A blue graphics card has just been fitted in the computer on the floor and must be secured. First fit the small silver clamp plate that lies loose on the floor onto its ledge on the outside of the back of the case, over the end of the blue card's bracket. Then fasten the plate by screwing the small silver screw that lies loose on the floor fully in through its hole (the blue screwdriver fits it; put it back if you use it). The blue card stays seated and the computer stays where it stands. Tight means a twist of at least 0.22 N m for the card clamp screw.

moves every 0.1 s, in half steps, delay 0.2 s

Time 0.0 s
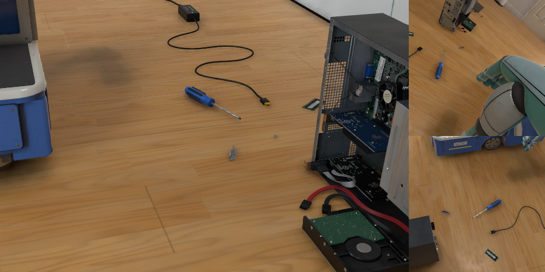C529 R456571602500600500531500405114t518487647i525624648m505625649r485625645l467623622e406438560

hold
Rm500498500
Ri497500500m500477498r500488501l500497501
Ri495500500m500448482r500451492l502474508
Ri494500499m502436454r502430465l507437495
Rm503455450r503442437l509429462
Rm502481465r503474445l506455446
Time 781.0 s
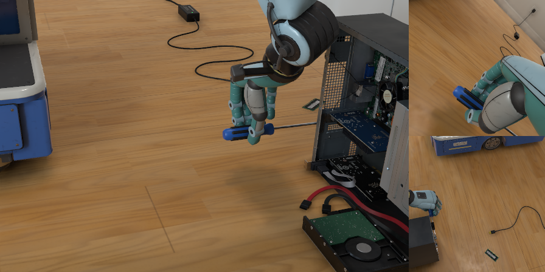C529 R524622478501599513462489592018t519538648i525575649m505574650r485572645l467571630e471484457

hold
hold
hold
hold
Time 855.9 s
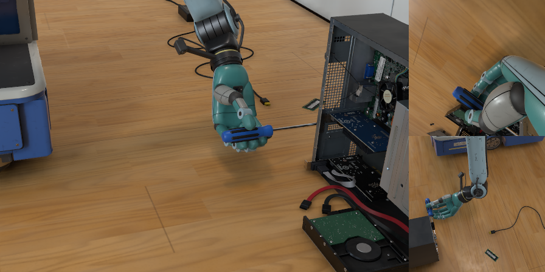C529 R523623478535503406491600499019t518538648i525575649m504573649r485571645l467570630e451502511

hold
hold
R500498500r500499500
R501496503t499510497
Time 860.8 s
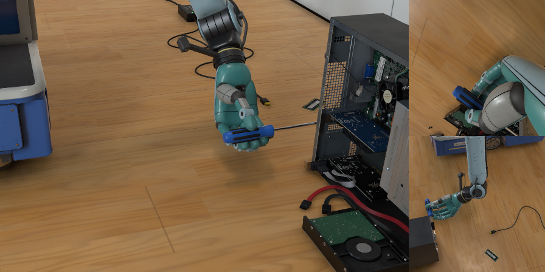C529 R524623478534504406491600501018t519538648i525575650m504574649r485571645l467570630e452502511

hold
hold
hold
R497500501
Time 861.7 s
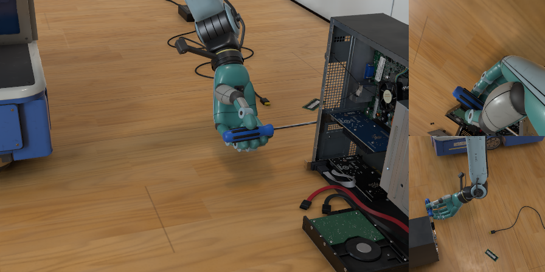C529 R523623478535502406491600499018t518538648i525575649m504574649r485571645l467570630e452502511

hold
hold
R501500498
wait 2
R501500498
hold
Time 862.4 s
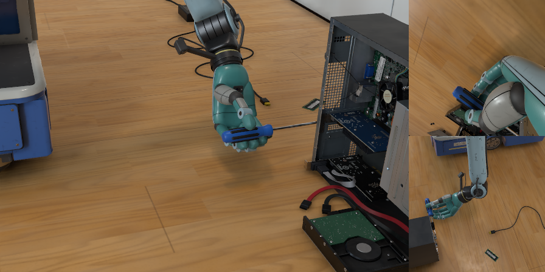C529 R523623478535502406491600499018t518538648i525575649m504574649r485571645l467570630e452502511

hold
hold
R501500498
hold
Rt499513496m500495499r500499500
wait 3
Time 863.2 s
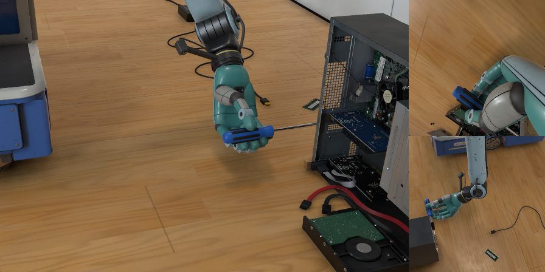C529 R523623478535502406491600499018t518538648i525575649m504574650r485572645l467570630e452502511

Rt499512497i500493498m501495498r500498499
R503500502
R505500503t499511497
hold
R503498502502500501500i500494498r500499500
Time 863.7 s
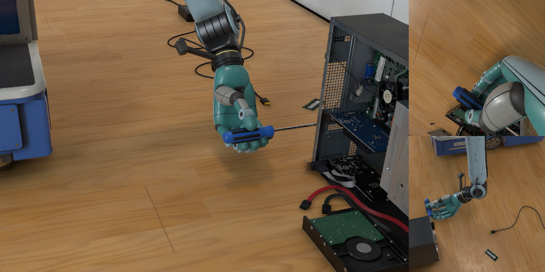C529 R524623478535502406491600499019t518538648i525575649m505574650r485571645l467570630e452503511

R504496500510500504500m500496498
R504494500520500505500
R503494499528500508500
R502492501532500508500t499513496i499493498m500495498r500498499
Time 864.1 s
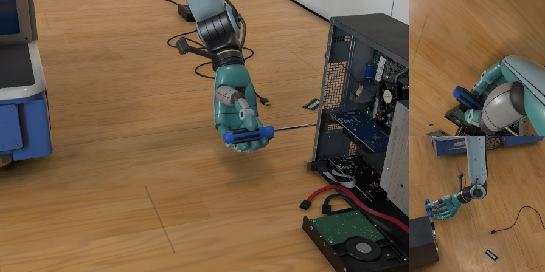C529 R524623478535506407490599503019t518538648i526575649m504574649r485572645l467570630e453500511

Rt499514496i499492498
R502494501516502505500
Rt499514496
hold
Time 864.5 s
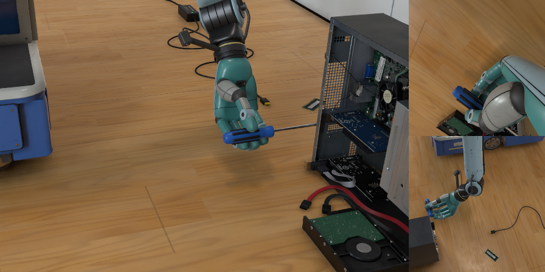C529 R524623478535520408486598516018t518538648i525575649m504574649r485572645l467570630e457490509

hold
hold
R498500499
R497500498
R495500497
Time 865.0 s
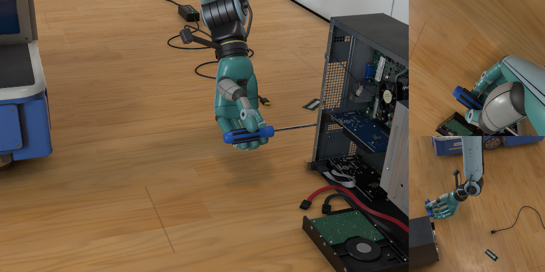C529 R524623478534521408485597517018t518538648i525575649m504574649r485572645l467570630e458489509

hold
hold
hold
hold
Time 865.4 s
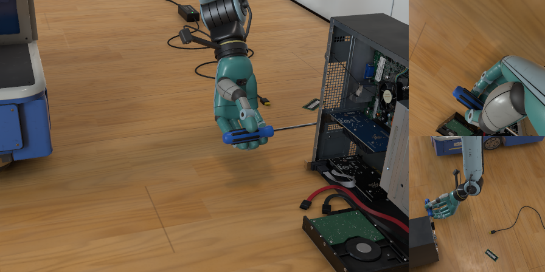C529 R523623478534521408486597517018t518538648i525575649m504574649r485571644l467570630e458489509

R499498502
R501498503
hold
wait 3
R503498502
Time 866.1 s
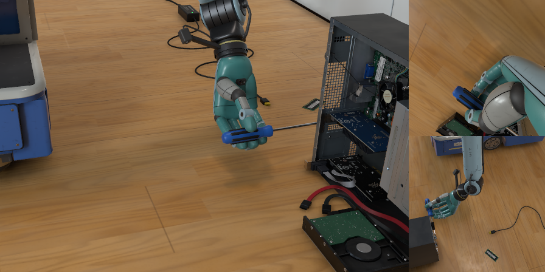C529 R523623478534521408486597517018t518538648i525575649m504574649r485571644l467570630e458489509

R506498501
hold
R503500502498500499500
R502500501490500496500
R502502501481500493500
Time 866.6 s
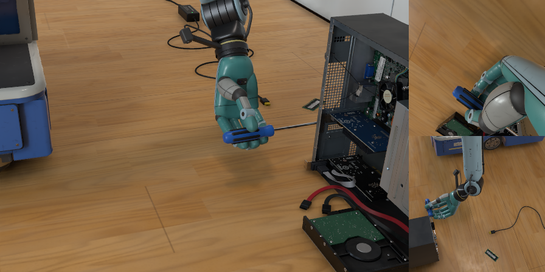C529 R524623478534521408486597517018t518538648i525575649m504574649r485571644l467570630e458489509

R502504501470498491500
R502504501469498490500
R501502503475498491500
hold
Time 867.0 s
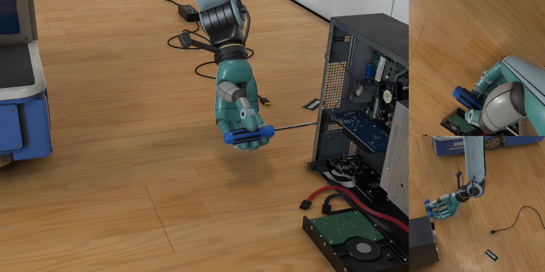C529 R524623478535509407489599505018t518538648i525575649m504574649r485571644l467570630e454498510

Rt498513496r500499500
hold
hold
hold
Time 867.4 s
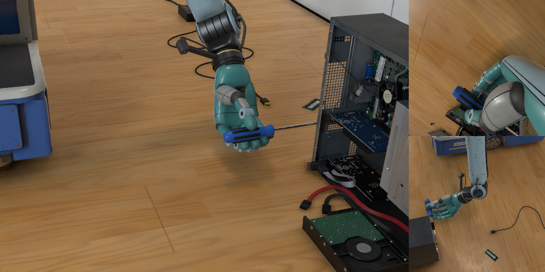C529 R524622478535502406491600499018t518538648i525575649m504574649r485572645l467570630e452502511

R499500502
R496500500e494500499
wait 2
R496500500
hold
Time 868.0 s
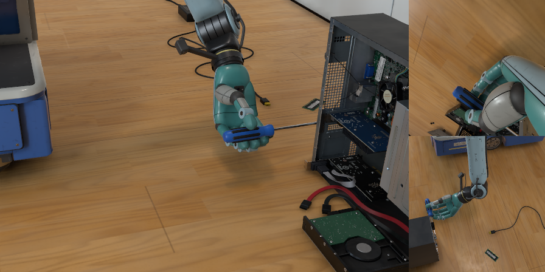C529 R523622478535502406492600499018t518538648i525575649m504574649r485572645l467570630e451503511

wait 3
R501498498
R504498500
R507498500
R506498501
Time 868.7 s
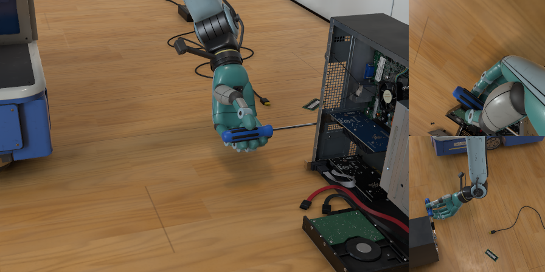C529 R523622478535502406491600499018t518538648i525575649m504574649r485572645l467570630e451502511

R504498500502500501500
R503498502510500504500
R504496500520500505500
R504494500528500508500
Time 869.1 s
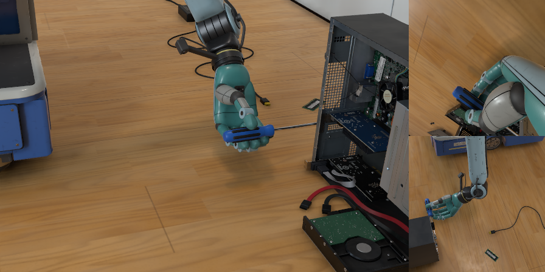C529 R524622478535503407491600500018t518538648i525575649m504574649r485572645l467570630e452502511

R503492499532502508500t499513496r501497499
hold
R502494501516502505500
hold
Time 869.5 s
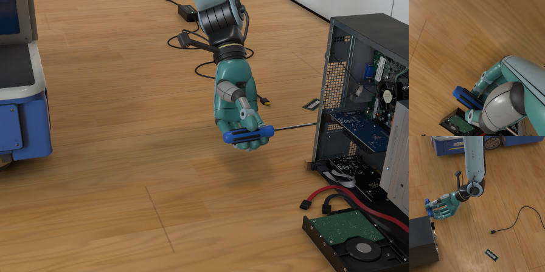C529 R524623478535518408487598514018t518538648i525575649m504574649r485571645l467570630e456491509

hold
hold
R503498499501500498500
hold
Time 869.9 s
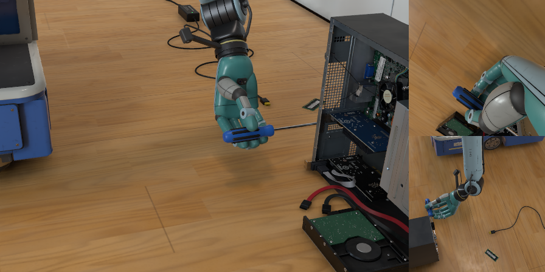C529 R524622478534521408485597517018t518538648i525575649m504574649r485571645l467570630e457489509

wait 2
R498498499
R496500500500500500500
hold
R496500500
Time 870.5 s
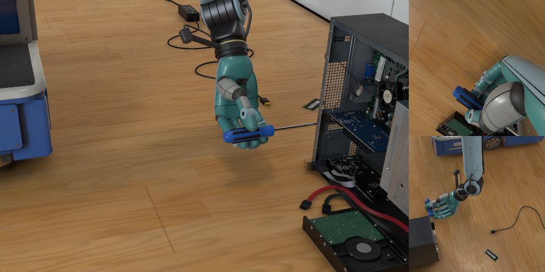C529 R524622478534521409486598517018t518538648i525575649m504574649r485571645l467570630e457489509

hold
hold
hold
hold
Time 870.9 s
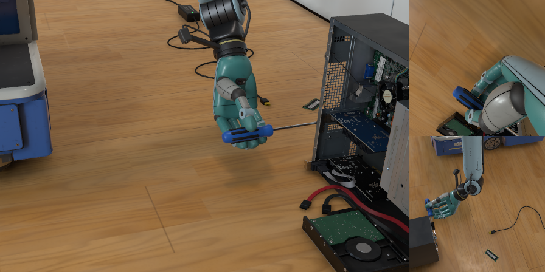C529 R523622478534521409486598517018t518538648i525575649m504574649r485571645l467570630e457489509

hold
R504500500
R506500501
R506500501
R503500502498500499500
R503500502490500496500
R503502502480500495500
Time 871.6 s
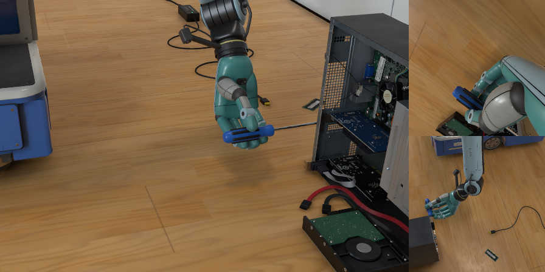C529 R524623478534521408486598517018t518538648i525575649m504574649r485571645l467570630e457489509

R503504502472500492500
R502504501469500490500
R501502503475498491500
hold
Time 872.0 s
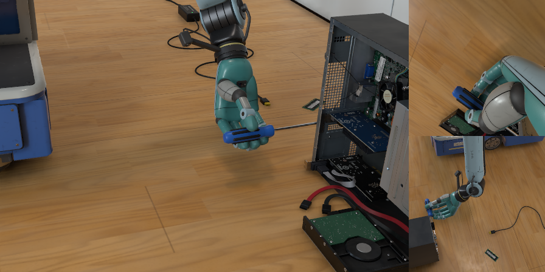C529 R524623478534511407488599508018t518538648i525575649m504574649r485571645l467570630e454498510

hold
hold
hold
hold
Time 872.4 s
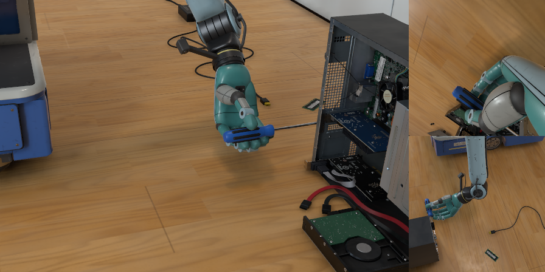C529 R524622478535502406491600499018t518538648i525575649m504574649r485571645l467570630e451503511

R497498501
R496498500
hold
R496500500
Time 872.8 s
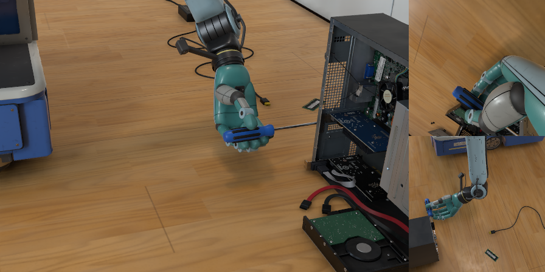C529 R524622478535502406491600499018t518538648i525575649m504574649r485571645l467570630e451503511

hold
Rt500514496m501496499r500498499
hold
hold
hold
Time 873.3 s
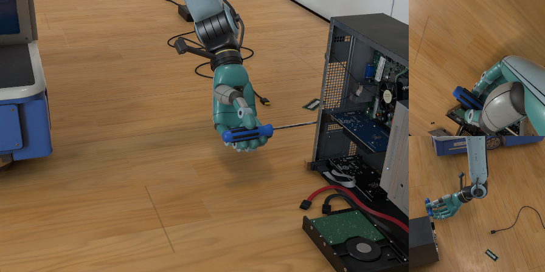C529 R523622478535502406491600499019t518538648i525575649m505574650r485571644l467570630e451502511

R501502498
hold
hold
Rt500513496r500499500
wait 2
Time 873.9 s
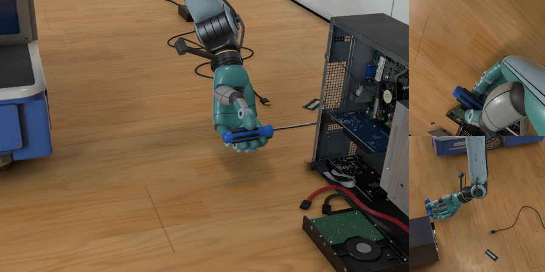C529 R523623478535502406491600499019t518538648i525575649m505574650r485571644l467570630e451503511

Rr500498499
R500498500
R503498502
R506498501
hold
R503498502503500499500
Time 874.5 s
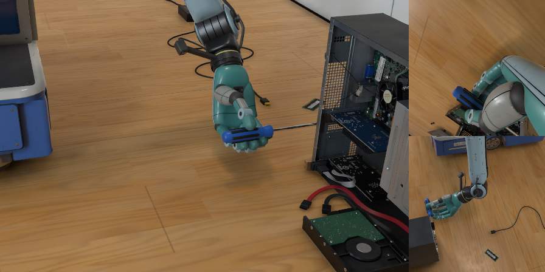C529 R523622478535502406491600499019t518538648i525575649m505574650r485572645l467570630e451503511

R503498502512500503500
R503496502522500506500
R503494499528500508500
R503492499530502509500
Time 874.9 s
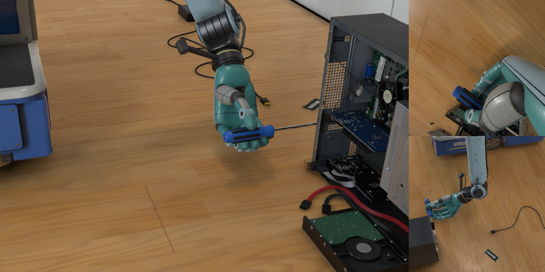C529 R524623478535504407491600501018t519538648i525575649m505574650r485572645l467570630e453500511

R503492499524502507500
hold
hold
hold
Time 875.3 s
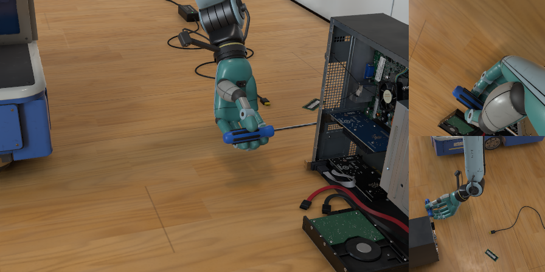C529 R524623478535519408486598515018t519538648i525575649m505574650r485572644l467570630e457490509

hold
R498498499
R495500497
hold
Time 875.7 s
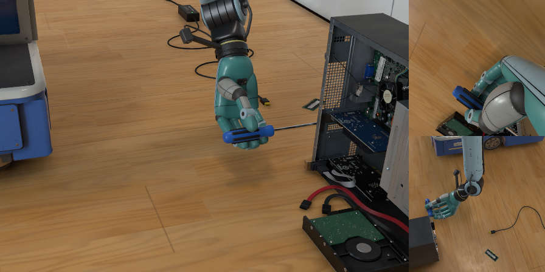C529 R524623478534521408485598517018t519538648i525575649m505574650r485572644l467570630e458489509

hold
hold
hold
R499498502
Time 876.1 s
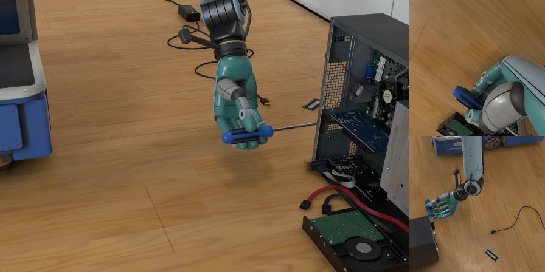C529 R523623478534521408486598517018t519538648i525575649m505574650r485572644l467570630e458489509

R498498503
hold
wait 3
R502498501
R503498502t498513496m500495498
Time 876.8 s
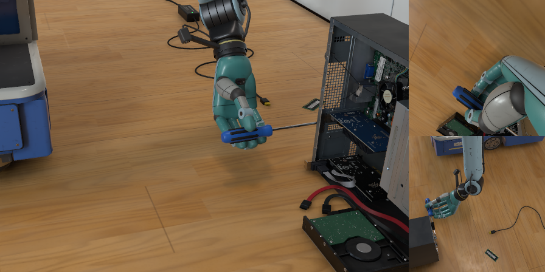C529 R523623478534521408486598517018t519538648i525575649m505574650r485572644l467570630e458489509

R507498504
hold
hold
R502500501490500496500
R502502501481500493500
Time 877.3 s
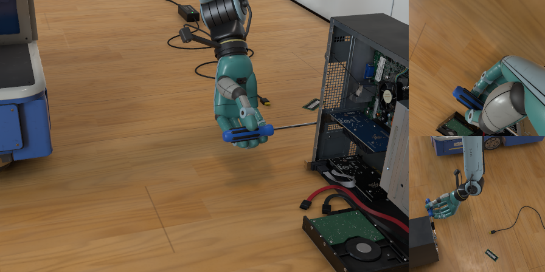C529 R523622479534521408486598517018t518538648i525575649m504574650r485572645l467570630e458489509

R502504501473498490500e462578512
R503504502469498490500e456588510
R501502503476498493500
hold
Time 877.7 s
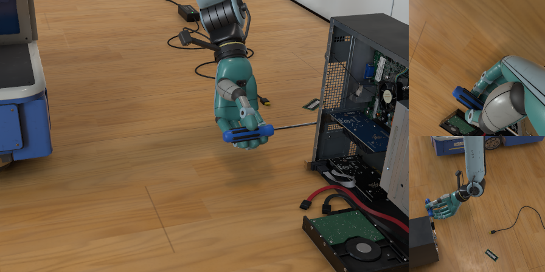C529 R524622479534511407488599508018t518538648i525575649m504574650r485572644l467570630e453498510

hold
R502500501
hold
hold
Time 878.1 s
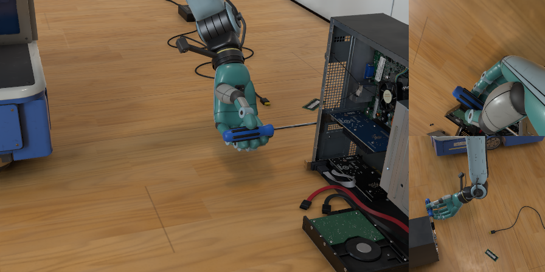C529 R524622479535503406491600500018t518538648i525575649m504574650r485572644l467570630e451503511

R497498501
R496498500
hold
hold
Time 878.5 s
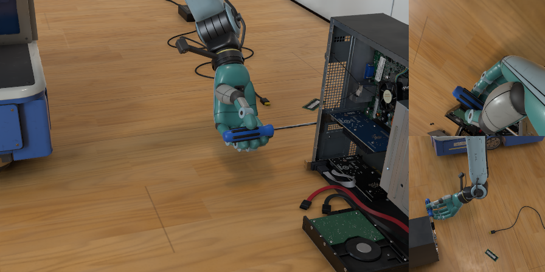C529 R523622479535503406491600499018t518538648i525575649m504574650r485572644l467570630e451502511

R497500498
R498500499
hold
hold
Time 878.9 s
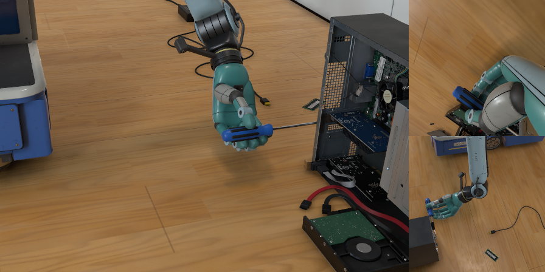C529 R523622479535503406491600500018t518538648i525575649m504574650r485572644l467570630e451502511

hold
R501500498498500499500
R504500500
R506500501
R506498501
R504498500502500501500
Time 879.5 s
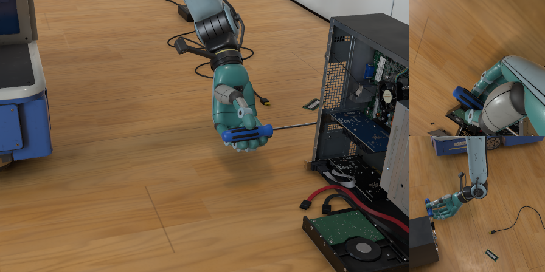C529 R523622478535502406491600499018t518538648i525575649m504574650r485572644l467570630e451503511

R504498500511500502500
R504496500520500505500
R502494501528500508500
R502492501531500510500
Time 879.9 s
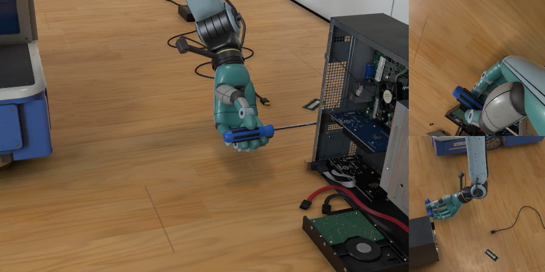C529 R524623478535506407490599502018t518538648i525575649m504574650r485572644l467570630e452500511

R503492499525500509500
hold
hold
R502498501503502499500
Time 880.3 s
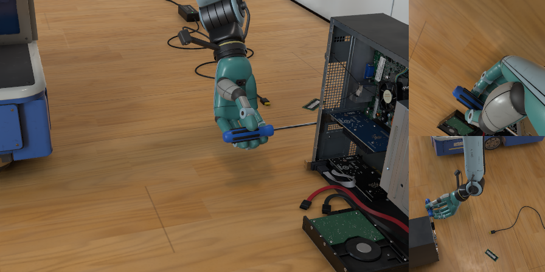C529 R524623479535520408486598516018t518538648i525575649m504574650r485572644l467570630e457490509

R502498501
hold
hold
R498500499
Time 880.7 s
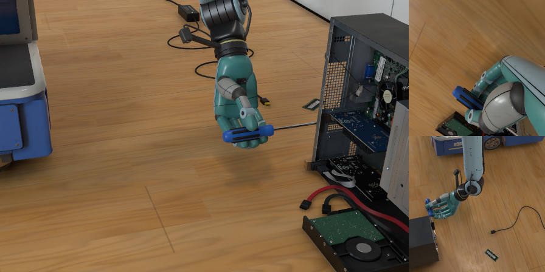C529 R524622479534521408486598517018t518538648i525575649m504574650r485572644l467570630e457489509

R497500498
R495500497
hold
hold
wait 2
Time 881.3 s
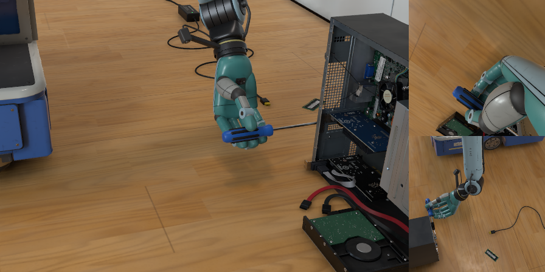C529 R523623478534521408486598517018t518538648i525575649m504574650r485572644l467570630e457489509

hold
R502498501
R504498500
R508498502
Rt500513496i499491497
hold
R502500501490500496500
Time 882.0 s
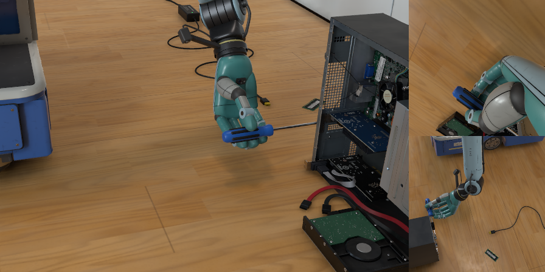C529 R524622478534521408486598517018t518538648i525575649m504574650r485572644l467570630e457489509

R502502501480500495500t500515496m500494498
R502504504470500491500
R502504504469498490500t500516495i500491497
R502502504476498493500
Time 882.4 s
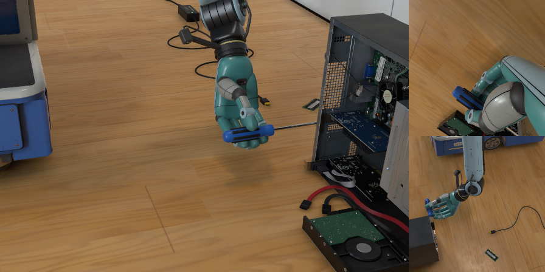C529 R524622478534515407487599512018t518538648i525575649m504574649r485571644l467570630e455495510

Rt499515496r500499500
hold
hold
hold
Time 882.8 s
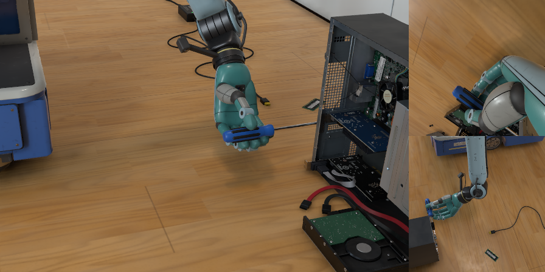C529 R524622478535503406491600500018t519538648i525575649m504574649r485572645l467570630e451503511

R497500501t499513496i499492498m501495498
R496500500
Rt499512496
R496500500
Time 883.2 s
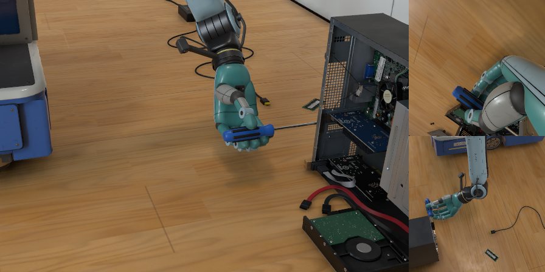C529 R524622478535502406491600499018t518538648i525575649m505574650r485572645l467570630e451502511

hold
Rt499513496
Rt499515496i500491498
Rm500494498r501498499
hold
